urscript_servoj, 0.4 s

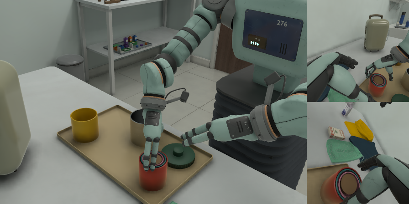R joints 57 15 -30 81 61 -90 33, 589 1 100, -1 -1 -100, 77 64 -1, 81, tips 13 -11 103, 18 88 105, 4 89 105. L joints 47 27 2 94 101 -104 57, 564 136 227, -24 -67 -70, -94 34 0, 81, tips 13 10 103, 18 -89 104, 3 -90 105. Torso joints 210. Base. Camera 974 423 573, -58 -65 -49, -75 66 3
servoj([1.0007, 0.2622, -0.5226, 1.4212, 1.0703, -1.5707, 0.5717]) # right
rq_move(0) # right
set_thumb([0.013, -0.011, 0.103]) # right
set_index([0.018, 0.088, 0.105]) # right
set_middle([0.004, 0.089, 0.105]) # right
servoj([0.8246, 0.4670, 0.0428, 1.6328, 1.7671, -1.8234, 0.9940]) # left
rq_move(0) # left
set_thumb([0.013, 0.010, 0.103]) # left
set_index([0.018, -0.089, 0.104]) # left
set_middle([0.003, -0.090, 0.105]) # left
set_torso([0.210])
set_base([0.000, 0.000, 0.0000])

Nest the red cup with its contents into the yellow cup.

servoj([0.9883, 0.2615, -0.5281, 1.4166, 1.0573, -1.5504, 0.5600]) # right
set_thumb([0.013, -0.003, 0.105]) # right
set_index([0.018, 0.085, 0.106]) # right
set_middle([0.004, 0.086, 0.105]) # right
